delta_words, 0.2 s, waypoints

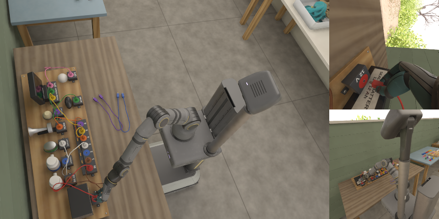R -95 1463 259, -68 73 -4, 6 0 -100, 4, tips 13 27 104, 14 49 106, 6 38 53. Base. Camera 1556, 15 87 47, 98 -17 0

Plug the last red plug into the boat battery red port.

R down 8 away 1 tipaway 0 close 4t502517494i502484493m500499501 B500500500
